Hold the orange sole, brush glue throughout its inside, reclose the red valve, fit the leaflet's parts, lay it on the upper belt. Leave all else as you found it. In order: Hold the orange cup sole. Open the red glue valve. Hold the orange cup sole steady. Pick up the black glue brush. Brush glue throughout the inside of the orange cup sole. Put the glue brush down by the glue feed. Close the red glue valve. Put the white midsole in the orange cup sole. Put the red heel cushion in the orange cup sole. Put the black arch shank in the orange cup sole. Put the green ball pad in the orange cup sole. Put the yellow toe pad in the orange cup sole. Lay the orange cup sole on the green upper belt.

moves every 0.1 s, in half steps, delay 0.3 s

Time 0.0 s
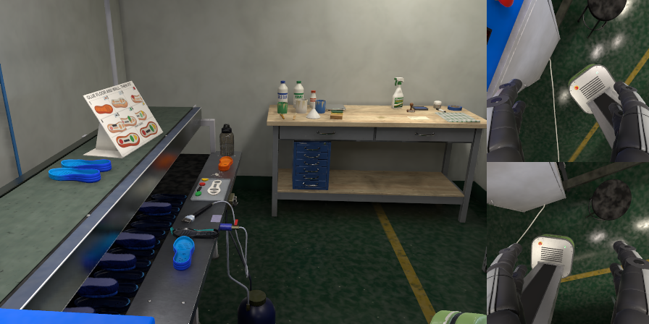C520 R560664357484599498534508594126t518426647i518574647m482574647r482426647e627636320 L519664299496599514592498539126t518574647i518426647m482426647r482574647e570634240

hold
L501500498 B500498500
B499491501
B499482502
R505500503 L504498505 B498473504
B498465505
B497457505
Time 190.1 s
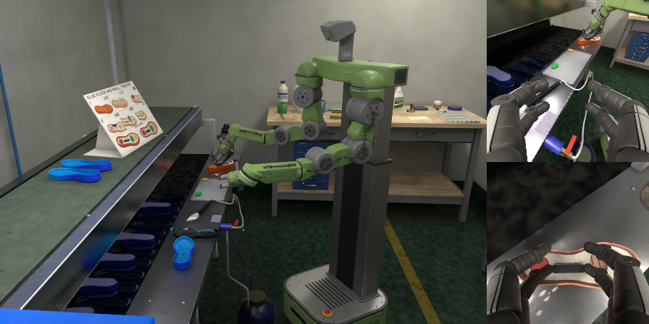C520 R459703839456580540567500574046t519469647i518531647m482531647r482469647e551646772 L482670674467543584593500536055t519536647i518464647m482464646r482536647e575639650

R503498499502500501500
R503498499m500485496r500515496
Rr500516496
hold
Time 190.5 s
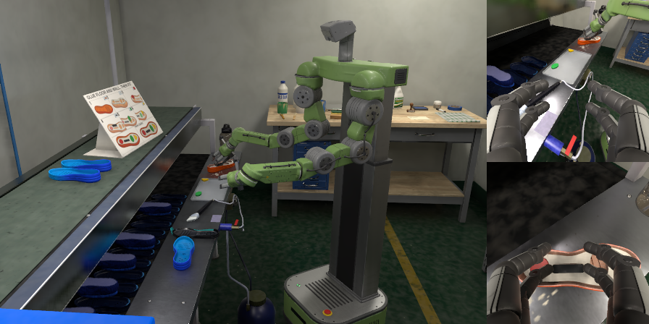C520 R459703839450575544567500574046t519469647i518531647m482531647r482469647e555648769 L482670674467544584593500536055t519536647i518464647m482464646r482536647e574639650

hold
R503502499
R503506499m500484496
hold
hold
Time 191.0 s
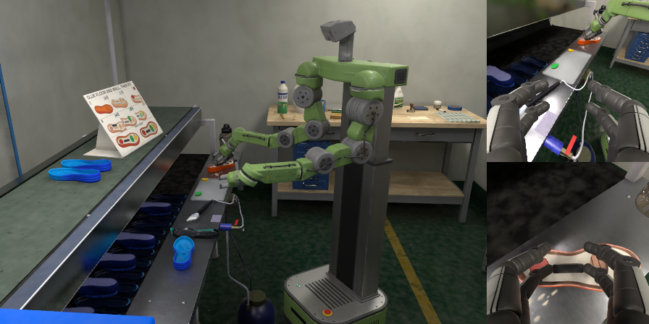C520 R459703839450574545567500574046t519469647i518531647m482531647r482469647e555649769 L482670674467544584593500536055t519536647i518464647m482464646r482536647e575639650

hold
hold
R503500499
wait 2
Rt500495500i500506500m500490497r500511497
Rt500494500m500491498r500509498
Rm500492498r500508498
Rm500493498r500507498
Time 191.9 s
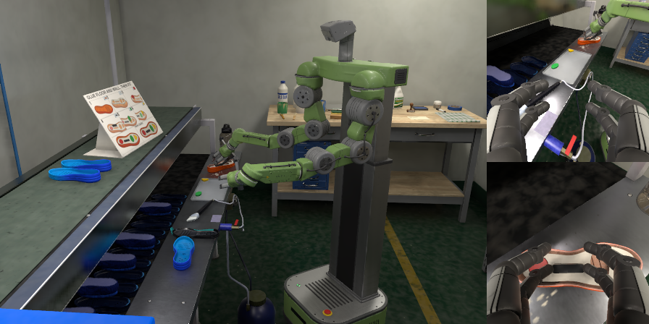C520 R459704839450574545567500574046t519469647i518531647m482531647r482469647e555649769 L482670674467544584593500536055t519536647i518464647m482464646r482536647e575639650

Rm500494498r500506498
Rm500495498r500505498
Rm500496499
Rr500504499
Rm500497500r500503500
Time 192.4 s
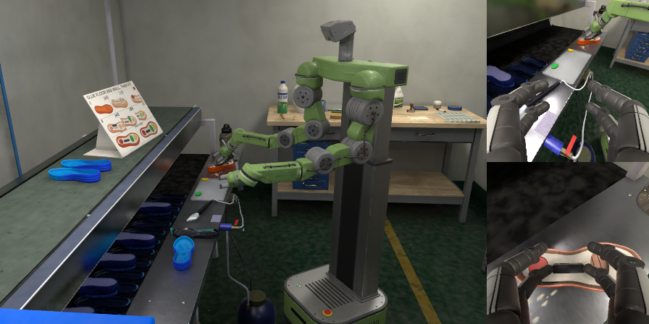C520 R459704839450574545567500574057t519463647i518536647m482532646r482468646e555649769 L482670674467544584593500536055t519536647i518464647m482464646r482536647e574639650

Rm500498500r500502500
R503488499m500499500r500501500
R502472501498500499500r500501500
R499464502493500492500m500500501r500500501
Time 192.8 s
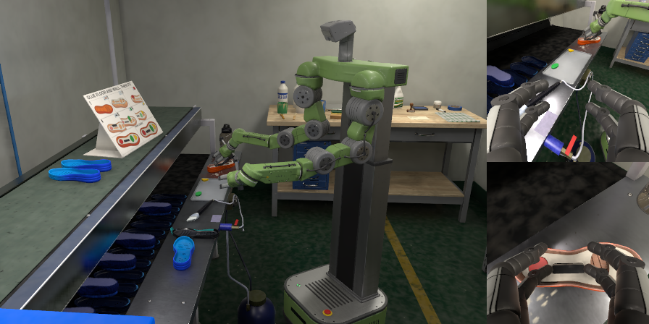C520 R459704839450574545567500574057t519463647i518536647m482532646r482468645e555649769 L482670674467544584593500536055t519536647i518464647m482464646r482536647e574639650

R496472503484500482500m500501501r500499501
R494480503478500477500
R494486506476500473500m500502500r500498500
R494488506474500472500m500503500r500497500
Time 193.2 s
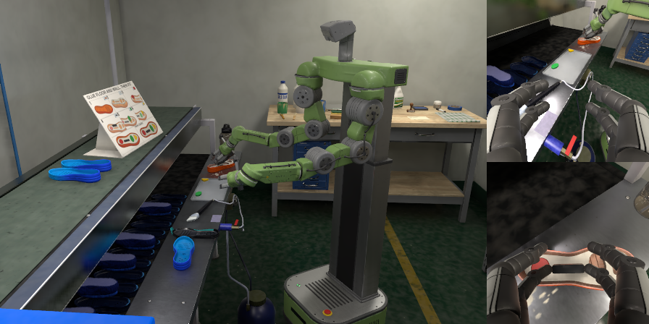C520 R459700839452576543567500574057t519463647i518536647m482533646r482467646e554647770 L482670674467544584593500536055t519536647i518464647m482464646r482536647e574639650

R495488504474500472500
R495488504474500472500
R495488504474500472500e432454550 Le498498499
R496488503478500474500
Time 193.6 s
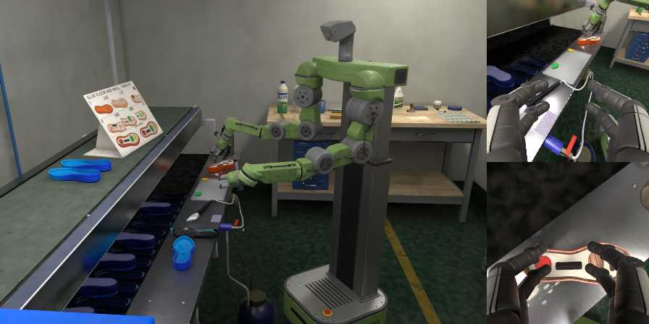C520 R458698839467590530567500574057t519463647i518536647m482535647r482465647e543639778 L482670674467544584593500536055t519536647i518464647m482464646r482536647e575639650

R496490503484500480500
R499492502489500487500
hold
hold
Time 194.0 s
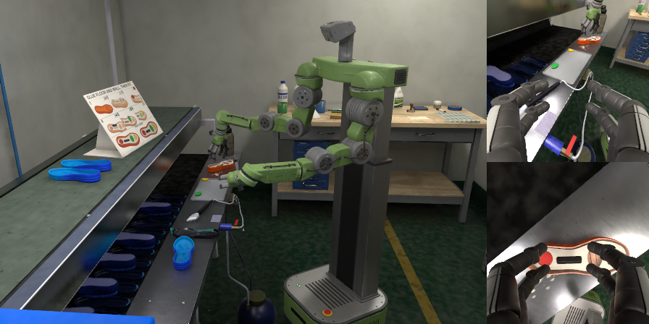C520 R457697840485598513567500574057t519463647i518536647m482536647r482464647e530629788 L482670674467544584593500536055t519536647i518464647m482464646r482536647e575639650

hold
hold
Rt500498500i500502500m500502500r500498500
Rt500489502i500511502m500511502r500489502
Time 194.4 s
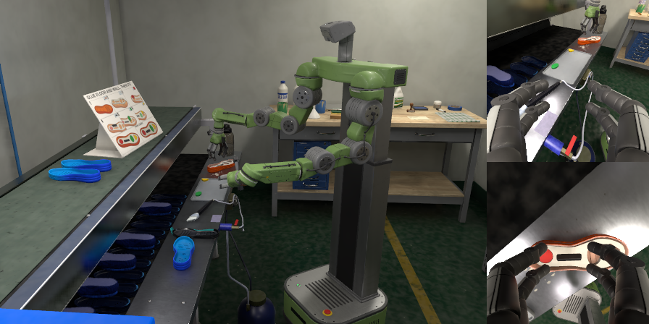C520 R457696840491599508567500574057t519463647i518536647m482536647r482464647e526625791 L482670674467544584593500536055t519536647i518464647m482464646r482536647e575638650

Rt500476503i500524503m500524503r500475503
Rt500471501i500531501m500531501r500469501
Rt500474498i500527498m500527498r500473498
Rt500486498
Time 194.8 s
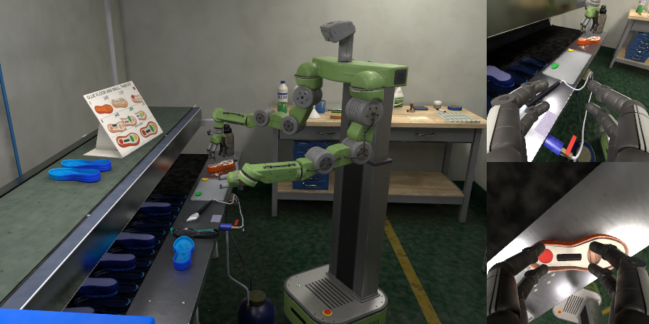C520 R457696840491599508567500574070t519457648i518542648m482542648r482458648e526625791 L482670674467544584593500536055t519536647i518464647m482464646r482536647e575638650

Rt500492498
hold
Ri500501499
Rt500507499i500495499m500495499r500505499
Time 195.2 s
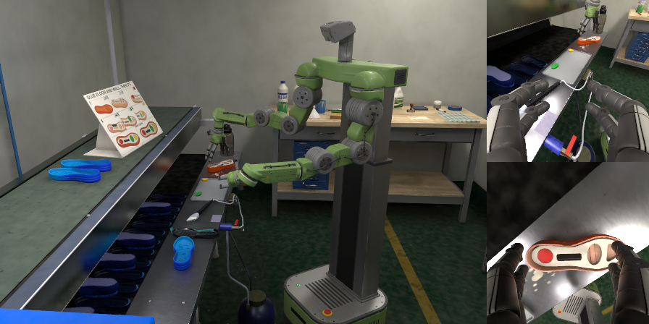C520 R457696840491599508567500574126t519427648i518572648m482572647r482427647e526625791 L482670674467544584593500536055t519536647i518464647m482464646r482536647e575638650

Rt500513500i500489500m500489500r500511500
Ri500489500m500489500r500511500
Rt500509500i500489500m500489500r500511500
Rt500506499i500489499m500490499r500510499
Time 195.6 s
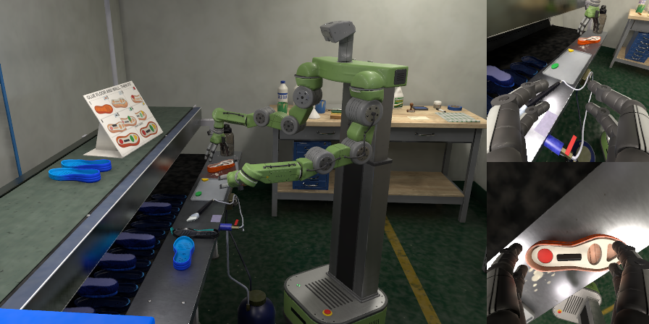C520 R457696840491599508567500574125t519429647i518570647m482570647r482430647e526625791 L482670674467544584593500536055t519536647i518464647m482464646r482536647e575638650

Rt500506499i500489499m500490499r500510499
Rt500505500i500489500m500489500r500511500
Rt500507500i500487496m500488497r500512497
Rt500508501i500487493m500488494r500512494
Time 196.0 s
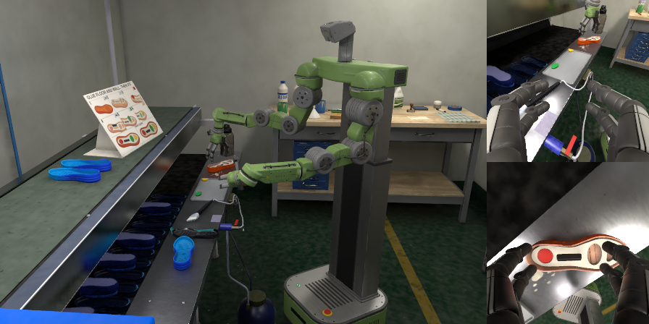C520 R457696840491599508567500574098t519442647i518555647m482556647r482444647e526625791 L482670674467544584593500536055t519536647i518464647m482464646r482536647e575638650

Rt500509500i500494496m500492495r500509493
Rt500509498i500496495m500495494r500505494
Rt500508494
Rt500507493i500499499m500499499r500500499
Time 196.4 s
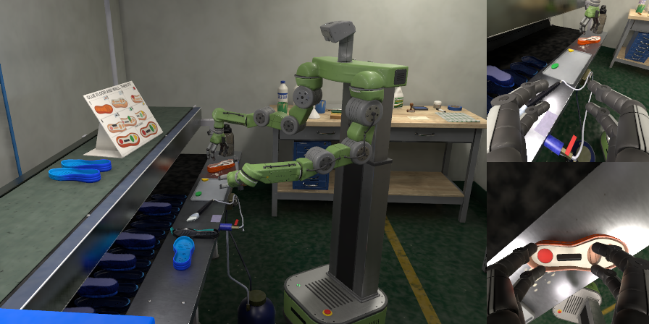C520 R457696840491599508567500574073t519450647i518539642m482541643r482459643e526625791 L482670674467544584593500536055t519536647i518464647m482464646r482536647e575638650

Rt500504502i500492498m500492498r500508498
Rt500499500i500500499m500500499r500500499
Rt500502498i500499500m500499500r500501500
Rt500508495i500494498m500494498r500506498
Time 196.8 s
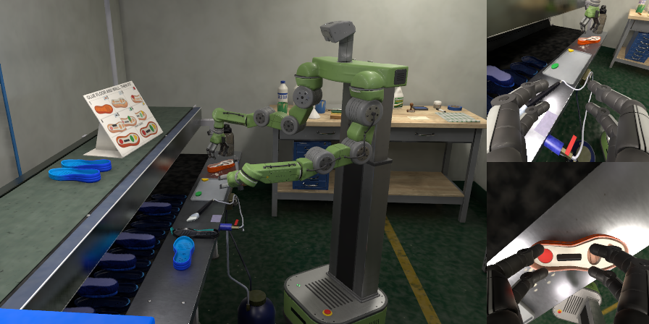C520 R457696840491599508567500574061t519461641i518538639m482538639r482462638e526625791 L482670674467544584593500536055t519536647i518464647m482464646r482536647e575638650

Rt500502496i500502500m500502500r500498501
hold
Rr500495501
hold
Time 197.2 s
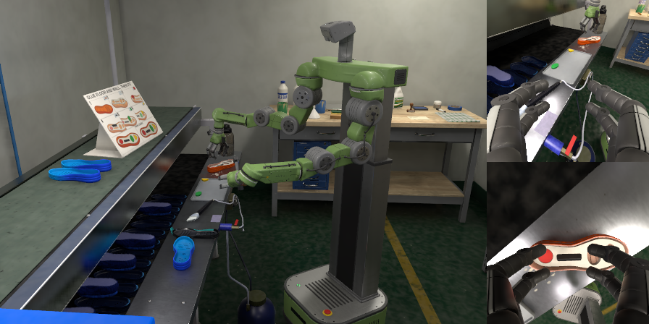C520 R457696840491599508567500574051t519465640i518532637m482532637r482467637e526625791 L482670674467544584593500536055t519536647i518464647m482464646r482536647e575638650

R505500496496500498500t500501499i500499499m500499499r500501499
R511504492493500492500t500505498i500494498m500494498r500506498
R518508487487500486500t500502499i500499500m500499500r500501500
R526512482481500481500t500503499i500496500m500496500r500504500
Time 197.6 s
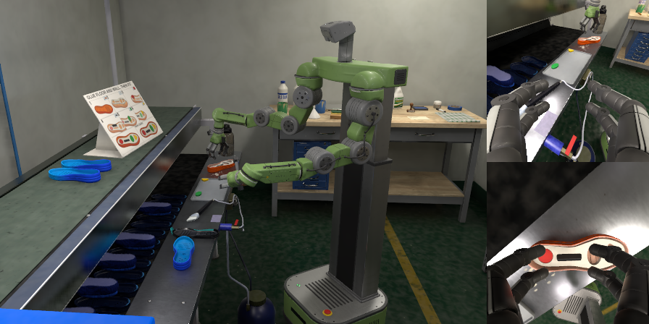C520 R457696840491599508567500574058t519463638i518537638m482537638r482463638e526625791 L482670674467544584593500536055t519536647i518464647m482464646r482536647e575638650

R527516480480500478500t500505498i500494499m500493499r500507499
R526516482480500478500i500492498m500492498r500508498
R521518486484500482500i500495498m500495498
R514520492491500491500t500494500i500507499m500507499r500493499
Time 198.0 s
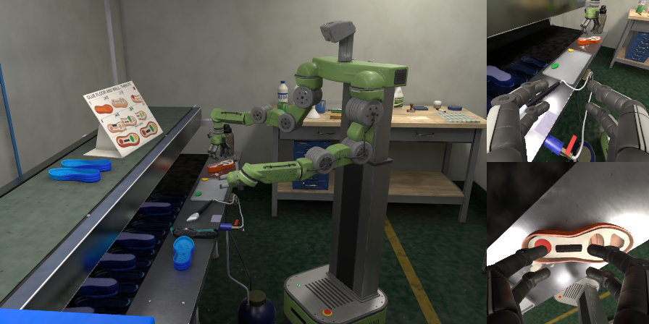C520 R461699837502600498567500574051t519467636i518533637m482533637r482467637e522622794 L482670674467544584593500536055t519536647i518464647m482464646r482536647e575638650

R510524494t500494501m500509500
R505522498r500492500
R503516499500500500500i500503500
hold
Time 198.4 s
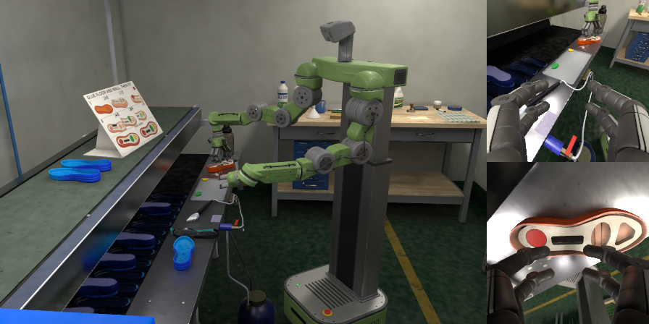C520 R464703834513599489567500574047t519468635i518530635m482530635r482470635e517620798 L482670674467544584593500536055t519536647i518464647m482464646r482536647e575638650

hold
hold
hold
R504498497t500502498i500498500m500498500r500502500
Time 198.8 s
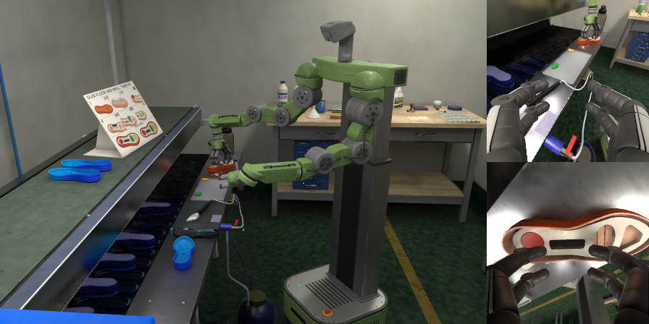C520 R464706834513598488567500575055t519465636i518535635m482536635r482465635e516621799 L482670674467544584593500536055t519536647i518464647m482464646r482536647e575638650

R504502497t500505497i500494499m500494499r500506499e500510500
R504504497t500502499i500498500m500498500r500502500e501516498 Le498502499
Rt500503499i500496499m500495499r500504499e501516498 Le498498499
Rt500504498i500493498m500493498r500507498
R505500498t500506497i500491497m500491497r500509497
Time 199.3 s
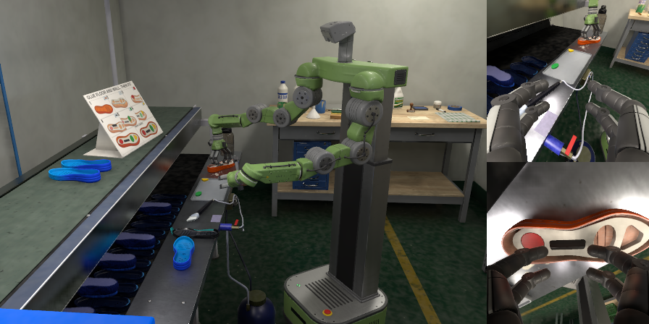C520 R464707834513599489567500574048t519468634i518532635m482533635r482468635e516622798 L482670674467544584593500536055t519536647i518464647m482464646r482536647e575639650

Rt500504499i500494498m500494498
Rt500494501i500507500m500507500r500493500
hold
R503500499t500494501
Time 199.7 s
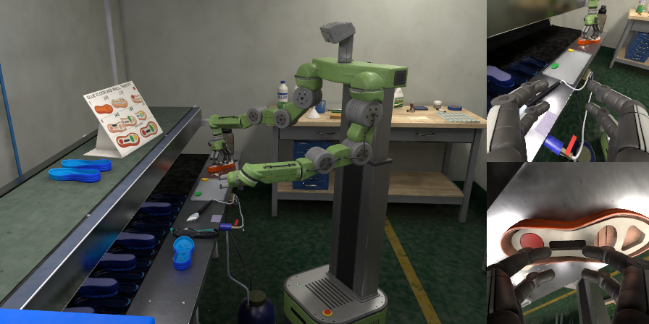C520 R464707834513598489567500574036t519473631i518525633m482525633r482475633e517624798 L482670674467544584593500536055t519536647i518464647m482464646r482536647e575638650

R503504499r500496500
R503506499
R504506497
R504504497
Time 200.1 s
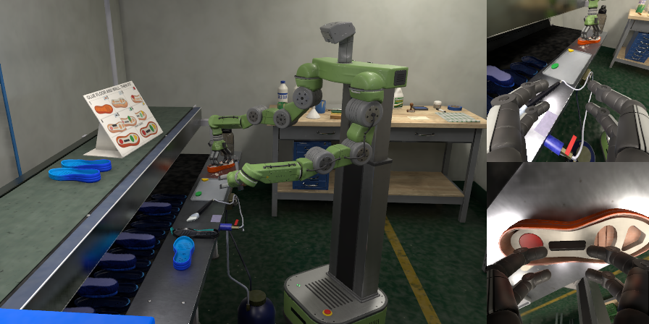C520 R464708834513598489567500574050t519466633i518533633m482533633r482467633e517624798 L482670674467544584593500536055t519536647i518464647m482464646r482536647e575638650

hold
hold
R503500499i500501500
hold
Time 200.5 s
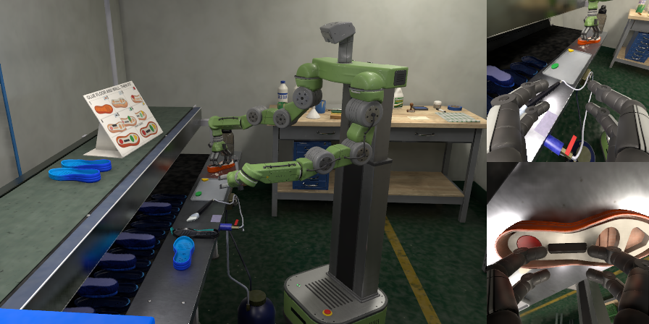C520 R464709834513599489567500574051t519466633i518533633m482533633r482466633e517625798 L482670674467544584593500536055t519536647i518464647m482464646r482536647e575638650

hold
R504502497t500503498i500498498m500498498r500503498
Rt500502499i500498499m500498499r500502499e498508499
Rt500503499i500495499m500495499r500505499
R503500499
Rt500502499m500497499
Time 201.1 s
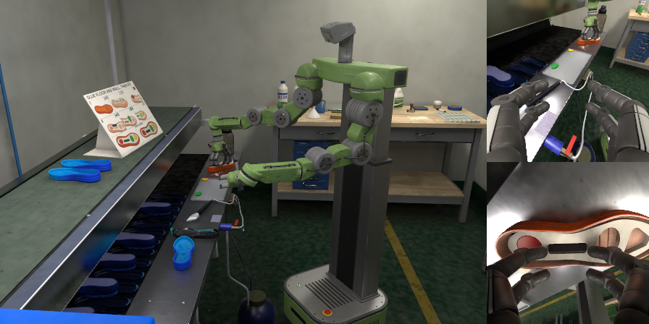C520 R464710834513599489567500575050t519467632i518533632m482533633r482467633e517625798 L482670674467544584593500536055t519536647i518464647m482464646r482536647e575638650

Rt500504498i500495498m500497497r500503497
Re494488503 Le496486498
R504496497i500495498r500502498
R504488497t500504499e501498498
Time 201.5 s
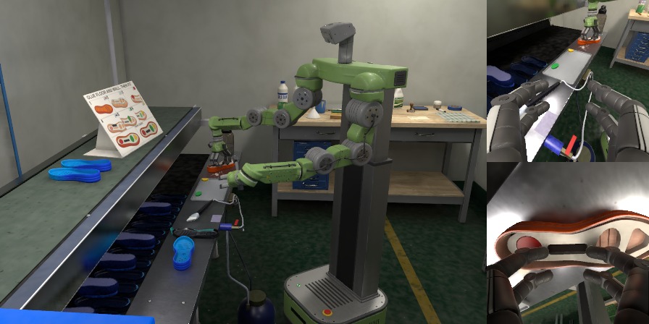C520 R464710834513599489567500574047t519469631i518531631m482529632r482471632e517626798 L482670674467544584593500536055t519536647i518464647m482464646r482536647e575639650

R505486498e504510497
R503480499e504508497
R503478499t500503499i500496499e501506498 Le498498499
R503476499i500497499m500501500r500499500e501500498
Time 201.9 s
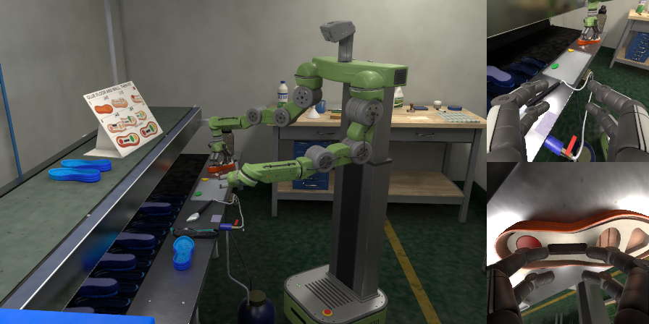C520 R464710834513598489567500574046t519469631i518530631m482526629r482473629e517625798 L482670674467544584593500536055t519536647i518464647m482464646r482536647e575637650

R504482497t500502500m500502501r500498501
R505490498i500498500
Rt500503500i500497500m500501501r500499501
hold
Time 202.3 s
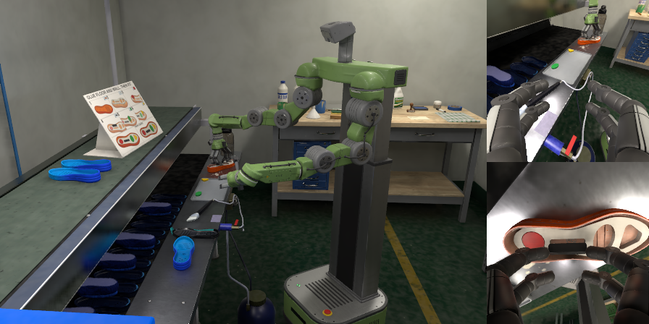C520 R464705834513599489567500575046t519469631i518531631m482526629r482474629e518626797 L482670674467544584593500536055t519536647i518464647m482464646r482536647e575637650

Rt500502499
R504490497i500497499e501504498
R505480496e503506495
R511480488t500501500e512516486
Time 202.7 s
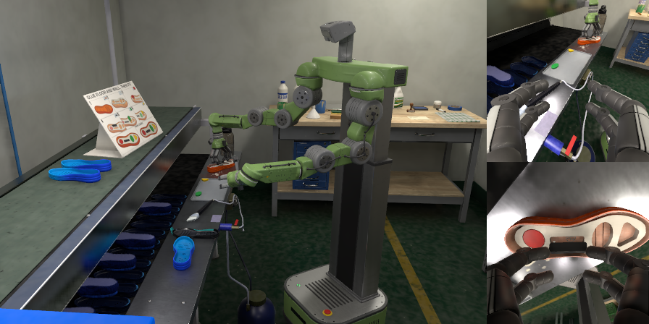C520 R464705834513599489567500574045t519470631i518531631m482528630r482472630e518626797 L482670674467544584593500536055t519536647i518464647m482464646r482536647e575637650

R521488475502500501500e525524475 Le498500499
R528498465503500504500
R530500462
R532502463501500503500r500499500
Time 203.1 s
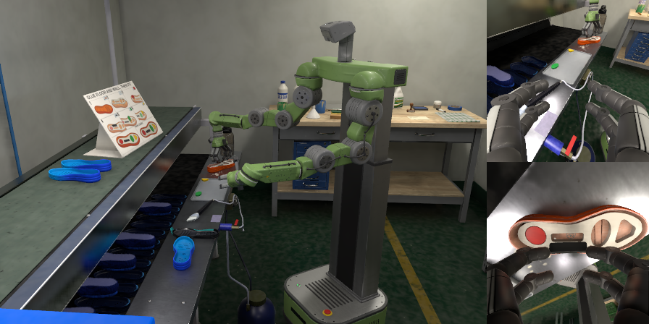C520 R465702833512599489567500574045t519470631i518531631m482528630r482472630e520628796 L482670674467544584593500536055t519536647i518464647m482464646r482536647e575637650

R530502462503500504500
R529506463503500504500
R528508465504500505500m500501500
R522514473506500506500
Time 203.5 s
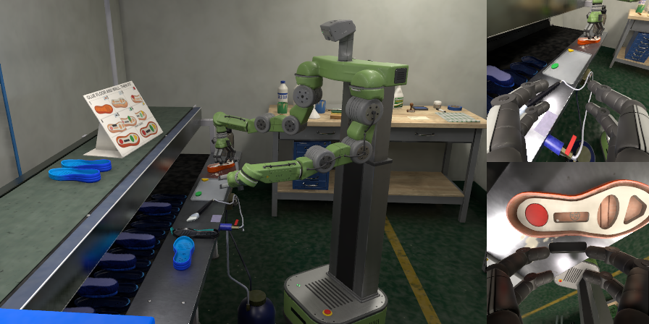C520 R470702826510599491567500574045t519470631i518531631m482528630r482472630e528634789 L482670674467544584593500536055t519536647i518464647m482464646r482536647e575637650

R515524481508500507500
R509530491509500509500
R506532497508500511500
R503528499509500509500
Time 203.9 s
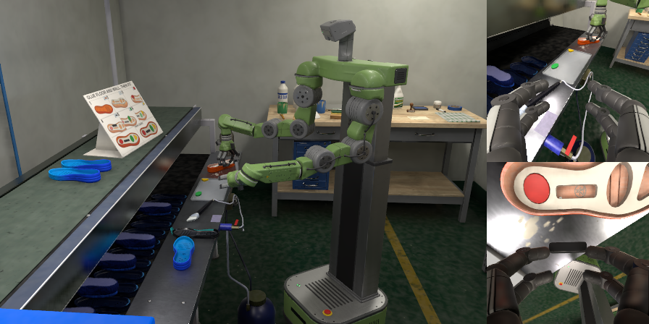C520 R475704819506600495567500574045t519470631i518530631m482529630r482471630e537640781 L482670674467544584593500536055t519536647i518464647m482464646r482536647e574637650

R503522499508500507500
R504516497504498505500
R505512496
R506508497
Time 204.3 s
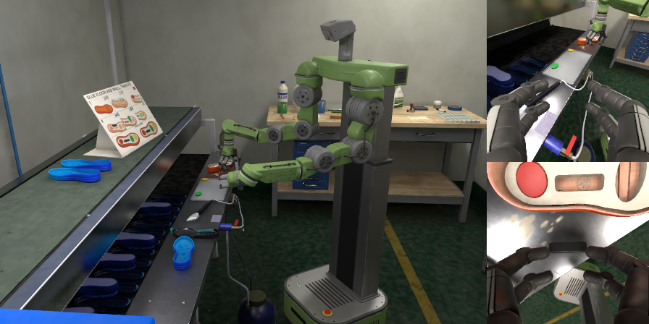C520 R476711819500600500567500574045t519470631i518530631m482529630r482471630e542646777 L482670674467544584593500536055t519536647i518464647m482464646r482536647e574637650

R507504495
R506504497
R504502497
hold
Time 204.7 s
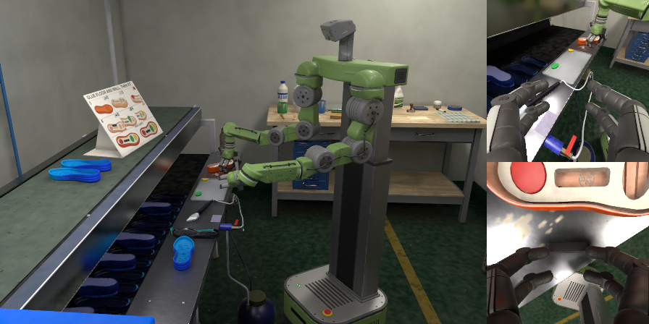C520 R476713818498600502566500575045t519470631i518531631m482529630r482471630e543648776 L482670674467544584593500536055t519536647i518464647m482464646r482536647e574637650

hold
R503496499i500498499
R503494499t500501500i500499500
R503492499t500499500i500501500m500501500r500499500
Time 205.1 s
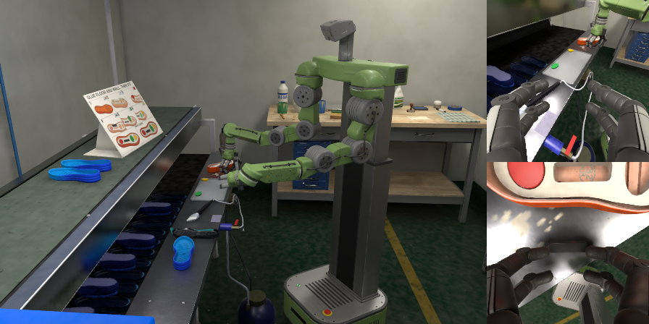C520 R477714818498600502566500575045t519470631i518530631m482529630r482471630e544648776 L482670674467544584593500536055t519536647i518464647m482464646r482536647e574637650

R503490499t500498500i500502500m500502500r500498500
R503480499t500497500i500503501m500503500r500497500
R502472501t500495505i500507508m500507507r500493507
R500466500t500495506i500506507m500507508r500493508
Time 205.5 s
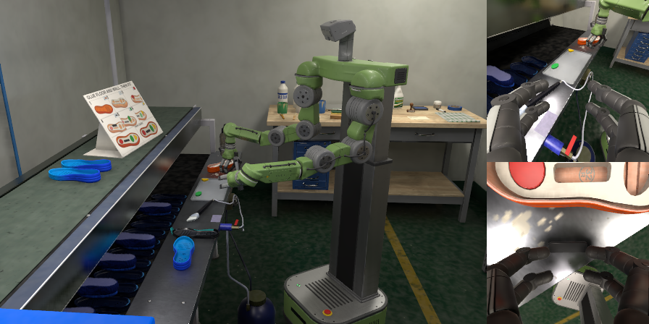C520 R477714818498600502566500575045t519470631i518531631m482529630r482471630e544648776 L482670674467544584593500536055t519536647i518464647m482464646r482536647e574637650

R501466498r500495506
R503476499
Rt500499501
Rt499500500
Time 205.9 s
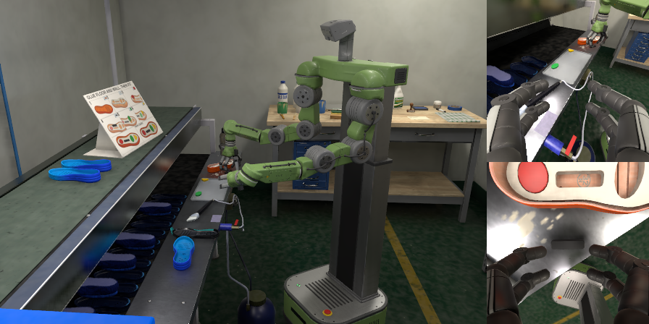C520 R477709818498600502566500575057t519464635i518537637m482536636r482464636e544646776 L482670674467544584593500536055t519536647i518464647m482464646r482536647e574637650

Rt500500499
Rt500499500
Rt500494504i500504503m500505503r500495503
Rt500484508i500516508m500516508r500483508
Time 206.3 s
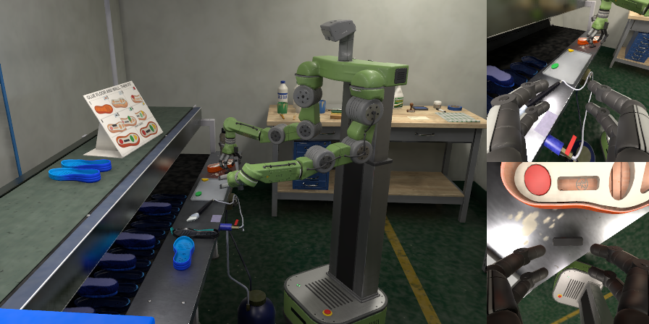C520 R477706818498600502566500575059t518463638i518538638m482538638r482463638e544645776 L482670674467544584593500536055t519536647i518464647m482464646r482536647e574637650

Rt500472509i500523509m500524509r500476509
Rt500474506i500529505m500529505r500471505
Rt500480502r500481502
Rt500490499i500512499m500512499r500488499
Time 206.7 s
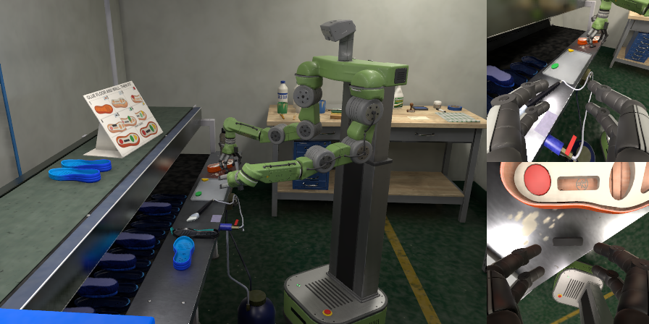C520 R477706818498600502566500575080t518452643i518548644m482548644r482452643e544645776 L482670674467544584593500536055t519536647i518464647m482464646r482536647e574637650

Rt500495499i500504500r500496500
hold
hold
R500498500501502503500t500504500i500497500m500497500r500503500
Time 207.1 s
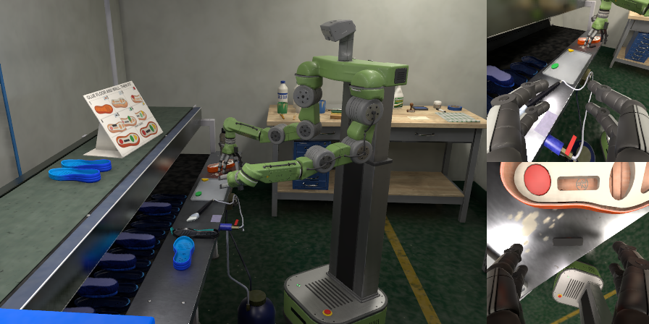C520 R477706818498600502566500575126t518427647i518573646m482573646r482427647e544645776 L482670674467544584593500536055t519536647i518464647m482464646r482536647e574637650

R500498500503502504500t500510500i500492500m500491500r500508500
R501498503504500505500t500512500i500488500m500487500r500512500
R499498502504500505500t500510500i500489500m500488500r500511500
R499498502504500505500t500508500i500489500m500488500r500511500
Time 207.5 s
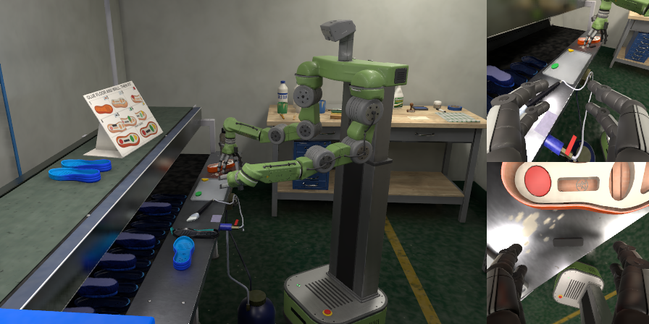C520 R476706818497600503567500574126t518428647i518572647m482572646r482428647e544645776 L482670674467544584593500536055t519536647i518464647m482464646r482536647e574637650

R499498502504500505500t500506500i500489500m500488500r500511500
R499498502506500506500t500505500i500489500m500488500r500511500
R498498504506500506500t500506500i500489500m500488500r500511500
R498498504505500507500t500507500i500489500m500488500r500511500
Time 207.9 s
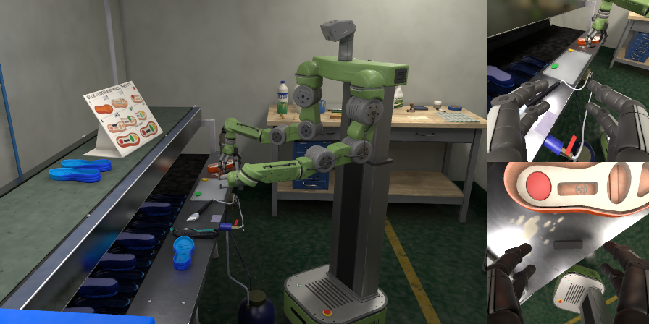C520 R476706818494600506567500574101t518441647i518558647m482557647r482442647e545646775 L482670674467544584593500536055t519536647i518464647m482464646r482536647e574637650

R495498504507500508500t500508500i500489500m500495500r500511500
R498498504507500508500t500508500i500496500m500495500r500504500
R498498504507500508500t500509500i500495500m500496500r500505500
R497498505507500508500t500509500
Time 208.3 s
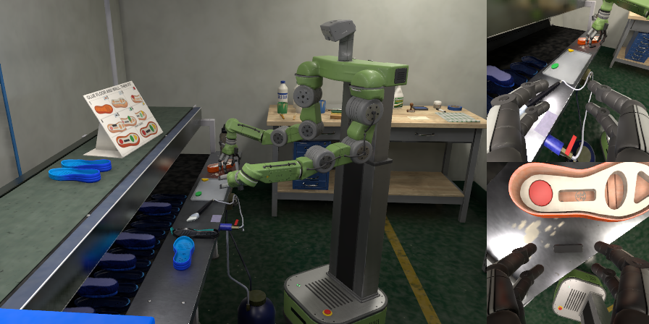C520 R475706819489599509567500574080t518449647i518544647m482542646r482455647e547648774 L482670674467544584593500536055t519536647i518464647m482464646r482536647e574637650

R497498505508500507500t500499500i500494499m500495500r500506499
R495498504507500508500t500502500i500491499m500492500r500509499
R495498504507500508500i500499500m500499500r500501500
R498500504507500508500t500507499i500496499m500496499r500504499
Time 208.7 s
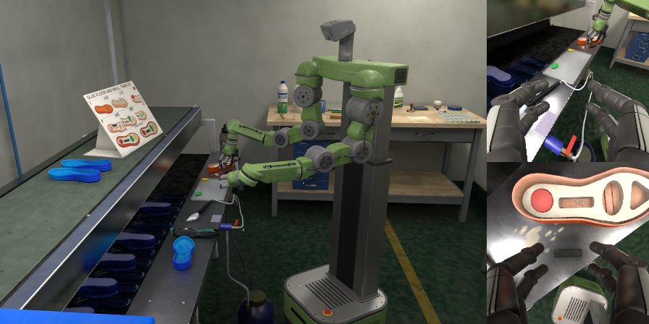C520 R474706821484598514567500574063t518460647i518539647m482538647r482461647e549649772 L482670674467544584593500536055t519536647i518464647m482464646r482536647e574637650

R498500504507500508500t500503499i500504500m500504500r500496500
R498500504505500507500t500501500i500504500
R496498503506500506500
R499498502506500506500
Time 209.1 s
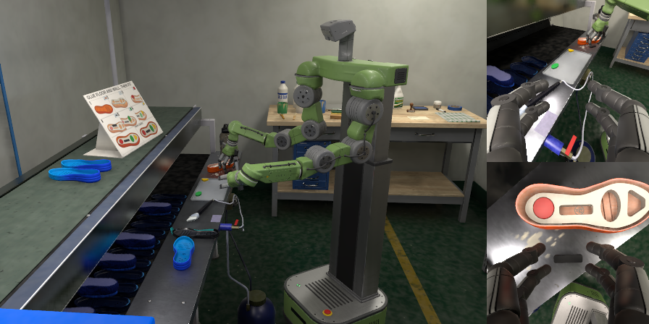C520 R472706822479596519567500574056t518462646i518534646m482534646r482466646e551651771 L482670674467544584593500536055t519536647i518464647m482464646r482536647e574637650

R499498502
R501498503503500504500
R499498502503500504500
R500498500504500505500
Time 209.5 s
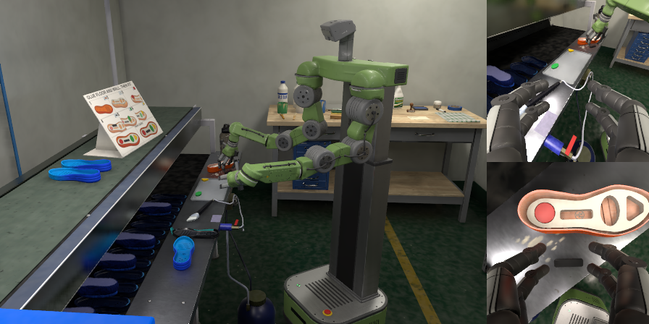C520 R471706822475594522567500574060t518462647i518538646m482537647r482463646e553652769 L482670674467544584593500536055t519536647i518464647m482464646r482536647e574637650

R500498500
R502498501
hold
hold
